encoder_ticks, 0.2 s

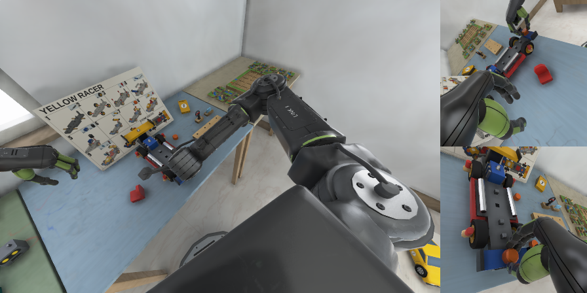R joints 86 28 -107 127 42 -94 118, 396 -76 84, 0 1 -100, 97 -24 0, 18, tips 8 30 124, 24 61 125, 6 65 125, -10 41 57, -21 41 52. L joints 85 54 -82 80 119 -77 -66, 505 252 179, 0 1 -100, -2 100 1, 33, tips 16 -23 124, 24 -70 126, 6 -71 125, -10 -41 66, -21 -39 59. Torso joints 361. Base. Camera 87 -38 583, 53 -33 -78, -53 -85 0
3021,2367,826,3497,2520,981,3394,18,8,30,124,24,61,125,6,65,125,-10,41,57,-21,41,52,3013,2660,1110,2957,3406,1177,1294,33,16,-23,124,24,-70,126,6,-71,125,-10,-41,66,-21,-39,59,361,0,0,2048

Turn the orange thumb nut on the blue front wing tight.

3000,2311,857,3449,2584,869,3532,2,23,66,108,21,46,119,6,47,117,-10,41,56,-21,41,52,3014,2660,1110,2958,3406,1177,1295,32,16,-23,124,24,-70,126,6,-71,125,-10,-41,66,-21,-39,59,360,0,0,2048
